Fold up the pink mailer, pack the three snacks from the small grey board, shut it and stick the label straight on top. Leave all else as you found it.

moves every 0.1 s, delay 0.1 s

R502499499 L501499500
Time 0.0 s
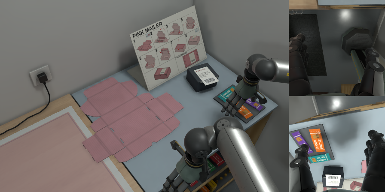C548 R607733448500600500413500450126t500425645i523574647m500574647r477574647e676662410 L539718355500600499586500551126t500576645i523426647m500426647r477426647e573650287

R501498499 L501498500
R501496500e498497500 L502495499e499496502
R502492500e499493501 L502491499e499492501
R502487500e499489501 L502487500e499488501
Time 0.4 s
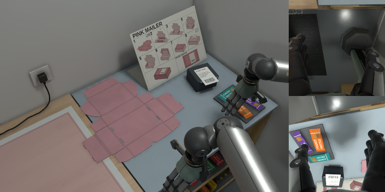C548 R607732448500600500413500450126t500425645i523574647m500574647r477574647e676661410 L539717355501600499586500551126t500576645i523426647m500426647r477426647e573650287

R502484499e498486500 L501484500e499485502
R501481499e498483500 L501481499e499482502
R501478499e497481499 L501477499e500479503
R501474500e496479497 L502473500e502477504
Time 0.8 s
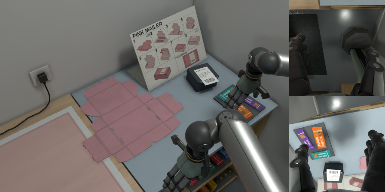C548 R607725448500600500413500450126t500425645i523574647m500574647r477574647e676655410 L539709355501600499586500551126t500576645i523426647m500426647r477426647e573643287

R502474500e497479497 L502474500e502477504
R502477499e498480499 L502478499e500479502
R501478500e497481499 L501478499e500479502
R501479500e497481500 L501478500e499479502
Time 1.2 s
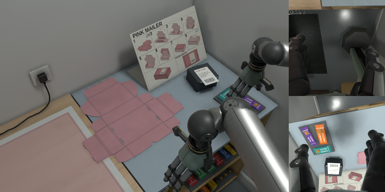C548 R607714448500600500413500450126t500425645i523574647m500574647r477574647e676645409 L539699355500600499586500551126t500576645i523426647m500426647r477426647e574633288

R501478499e498480500 L501478500e499479502
R502479499e499480500 L502478500e499479502
R502479500e499481501 L502479499e499480501
R502478500e498481500 L502478499e499479502
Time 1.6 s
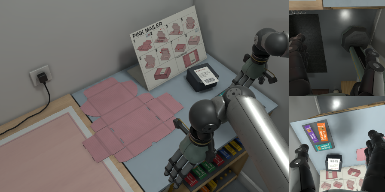C548 R607705448500600500413500450126t500425645i523574647m500574647r477574647e676636409 L539689355500600499586500551126t500576645i523426647m500426647r477426647e574624288

R502479499e498481500 L501479500e499480502
R501478499e498481499 L501478500e499479503
R502480500e498481500 L502479499e499480502
R502480500e498481501 L502479499e499480501
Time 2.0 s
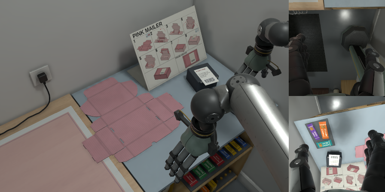C548 R607695448500600500413500450126t500425645i523574647m500574647r477574647e675627409 L539680355500600499586500551126t500576645i523426647m500426647r477426647e574615288

R502479499e498481500 L502478500e499480502
R501478499e498481500 L502478500e499479503
R502478499e498480500 L502478500e499479502
R502479500e498481500 L501479499e499479502
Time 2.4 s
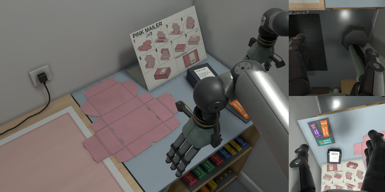C548 R607686448500600500413500450126t500425645i523574647m500574647r477574647e676618409 L539671355500600499586500551126t500576645i523426647m500426647r477426647e574606288

R502478500e498481499 L501478499e499479502
R501479499e498481500 L502479500e499480502
R502480499e498481500 L502479500e499480502
R502480500e498481500 L502479499e499480502
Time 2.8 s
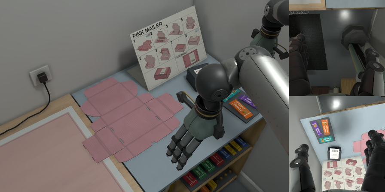C548 R607677448500600500413500450126t500425645i523574647m500574647r477574647e676608409 L539662355500600499586500551126t500576645i523426647m500426647r477426647e574597288

R502479500e498481500 L502478499e499479502
R502478499e497481500 L502478500e499479502
R502478499e497481500 L502478500e499479503
R501478499e498480500 L502478499e499479502
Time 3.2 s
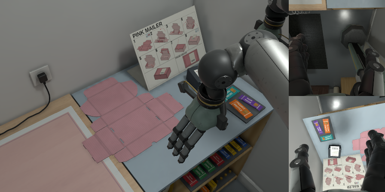C548 R607668448500600500413500450126t500425645i523574647m500574647r477574647e676599409 L539653355500600499586500551126t500576645i523426647m500426647r477426647e574588287

R502479499e498480500 L502478499e499479502
R502479499e498481500 L501479499e499480502
R502478500e498481500 L501478500e499479503
R502480500e498481501 L502480500e498480502
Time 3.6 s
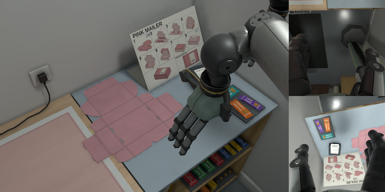C548 R607659448500600500413500450126t500425645i523574647m500574647r477574647e676590409 L539644355500600499586500551126t500576645i523426647m500426647r477426647e574578287

R502484499e499482503 L502483500e495482500
R502488499e499487504 L502488499e495486500
R502492499e499492502 L502491499e498491501
R502496500
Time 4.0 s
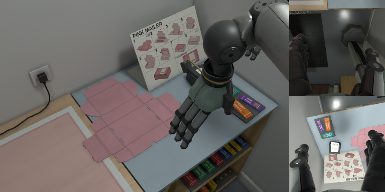C548 R607653448500600500413500450126t500425645i523574647m500574647r477574647e676582410 L539638354500600499586500551126t500576645i523426647m500426647r477426647e573571287

hold
hold
hold
B500501500
B501505499
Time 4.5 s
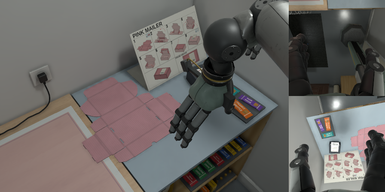C548 R607653448500600500413500450126t500425645i523574647m500574647r477574647e676581410 L539637355500600499586500551126t500576645i523426647m500426647r477426647e573570287

B503513497
B505521494
B507529492
B509536491
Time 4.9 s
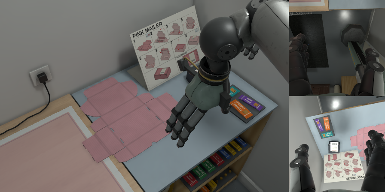C548 R604652447500600500413500451126t500425645i523574647m500574647r477574647e672581409 L536637355500600499587501550126t500576645i523426647m500426647r477426647e567570286

B510543489
B512548487
B513553486
B514556485
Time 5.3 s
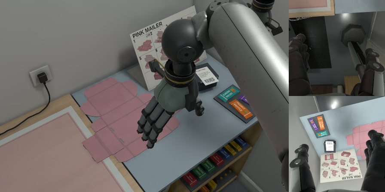C548 R590653444500600500411500454126t500425645i523574647m500574647r477574647e657581404 L518637354500600499588500547126t500576645i523426647m500426647r477426647e548570285

R501499499 B514560484
B515562484
B515562484
B516562484
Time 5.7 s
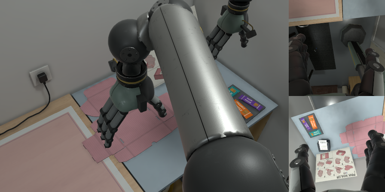C548 R570652441500600500409500458126t500425645i523574647m500574647r477574647e635581397 L494637354500600499590500543126t500576645i523426647m500426647r477426647e522570283

B515561484
B514558485
B513554486
B512550487
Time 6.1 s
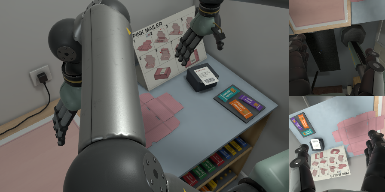C548 R549653438501600500407500463126t500425645i523574647m500574647r477574647e613581391 L469637355501600499592500538126t500576645i523426647m500426647r477426647e494570283

B511544488
B509538490
B507532492
B506524494
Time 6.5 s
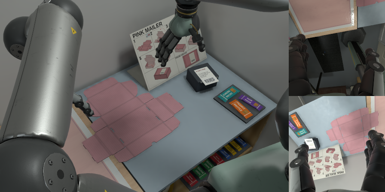C548 R534652437500600500406500466126t500425645i523574647m500574647r477574647e596581388 L451637357500600499594500535126t500576645i523426647m500426647r477426647e473570284

L503498499 B504516496
B502508498
hold
hold
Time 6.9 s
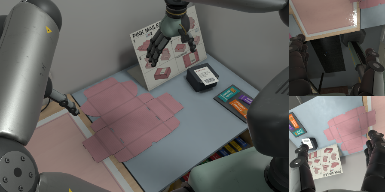C548 R528652437501600500406500467126t500425645i523574647m500574647r477574647e590581387 L444637358501600499594500534126t500576645i523426647m500426647r477426647e465569285

hold
hold
hold
hold
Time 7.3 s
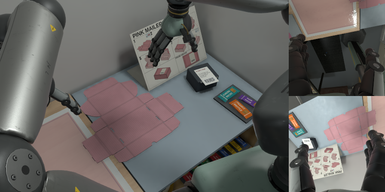C548 R529652437500600500406500467126t500425645i523574647m500574647r477574647e589581387 L445637358500600499594500534126t500576645i523426647m500426647r477426647e465570285

hold
hold
hold
R501502500
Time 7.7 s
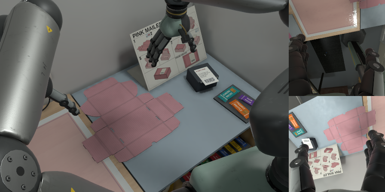C548 R528652437500600500406500467126t500425645i523574647m500574647r477574647e589581387 L444637358500600499594500534126t500576645i523426647m500426647r477426647e465570285

R496518508502499502500
R491535516504497505500
R490542520504496506500
R491543521504497506500
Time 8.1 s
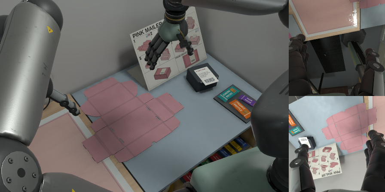C548 R526660440497600502406498465126t500425645i523574647m500574647r477574647e591585392 L444637357500600499594500534126t500576645i523426647m500426647r477426647e465570285

R490542520505497506500
R489542519505496506500
R490542519505496506500
R490542519505497506500e501525516
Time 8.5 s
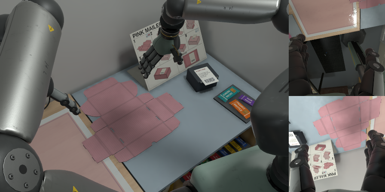C548 R521679450489599508409493460126t500425645i523574647m500574647r477574647e594596402 L445637358500600499594500534126t500576645i523426647m500426647r477426647e465570285

R490543520505497507500e499526515
R490544521505497507500
R491543521505497506500
R491543520505496506500
